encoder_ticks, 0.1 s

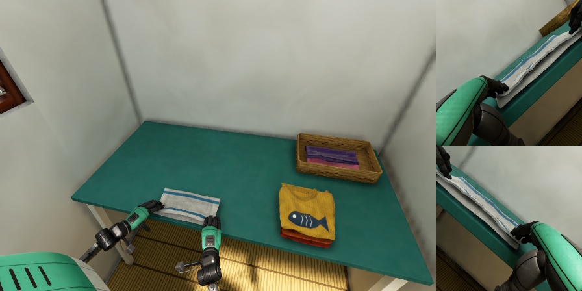R joints 25 36 -19 129 14 -48 26, 587 -131 789, 54 18 -82, 78 26 57, 96, tips 15 -13 123, 21 107 124, 4 108 125, -13 107 122, -28 105 102. L joints 25 34 -19 129 12 -49 25, 588 127 789, 55 -18 -82, -78 25 -58, 96, tips 15 12 123, 21 -106 124, 4 -107 125, -12 -107 122, -28 -105 102. Torso joints 106. Base. Camera 146 -350 1651, 74 26 -62, 31 -95 -4
2337,2462,1832,3511,2205,1496,2340,96,15,-13,123,21,107,124,4,108,125,-13,107,122,-28,105,102,2332,2432,1835,3511,2185,1489,2331,96,15,12,123,21,-106,124,4,-107,125,-12,-107,122,-28,-105,102,106,0,0,2048

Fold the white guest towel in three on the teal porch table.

2300,2454,1841,3518,2169,1544,2345,96,15,-13,123,21,106,124,3,106,125,-13,107,122,-28,105,102,2294,2426,1845,3518,2150,1540,2337,96,15,12,123,21,-105,124,4,-107,125,-12,-107,122,-28,-104,103,106,0,0,2048
